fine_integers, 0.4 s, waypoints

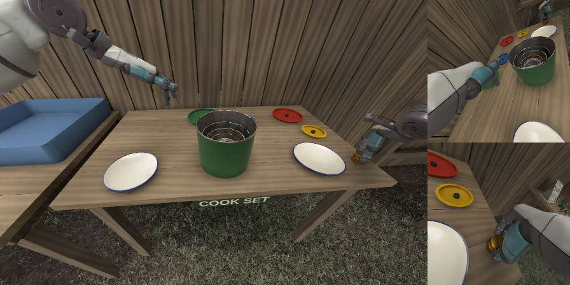R 643 -642 42, 2 -1 -100, 69 -72 2, 37, tips 20 23 153, 33 80 155, 9 80 154. L 722 176 240, 0 1 -100, -64 76 0, 0, tips 73 -128 91, 30 -112 155, 6 -160 147. Base. Head -4 39. Camera 262 -5 440, 77 -5 -63, -7 -100 0
64312,-64178,4185,28987,11661,165,3669,2013,2279,15321,3300,7976,15472,853,7999,15433,72191,17602,23994,-10766,29455,74,0,7319,-12806,9107,2984,-11246,15487,567,-15993,14712,0,0,0,-661,6840

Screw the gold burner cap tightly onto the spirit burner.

64030,-64408,3790,31053,2460,-66,2161,2363,4894,14752,3143,6650,15068,808,6911,15016,72250,17540,23962,-10766,29461,75,0,7291,-12825,9099,2980,-11267,15485,561,-15996,14707,-5,-3,-1,-665,6840
